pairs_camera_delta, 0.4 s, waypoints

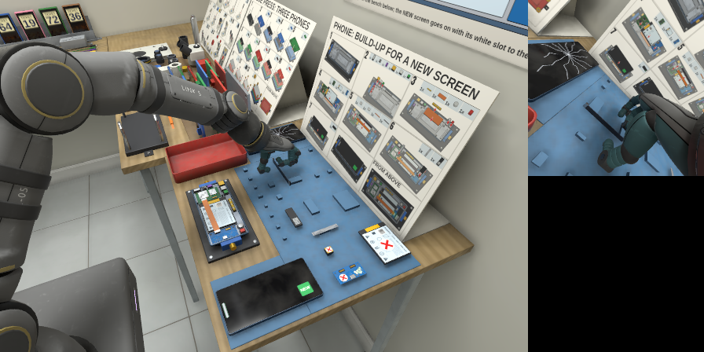R 36 -15 750, 6 74 67, 94 -26 21, 28, tips 13 11 90, 13 68 92, 5 36 62. Base. Camera 508, -5 -75 -66

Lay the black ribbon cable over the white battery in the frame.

position x=-2 y=+0 z=+1 rotation rx=-0.1 ry=-0.2 rz=+0.2 grip=-8 thumb thumb_x=+1 thumb_y=+8 thumb_z=+0 index index_x=+1 index_y=-9 index_z=+0 middle middle_x=+0 middle_y=+0 middle_z=+0
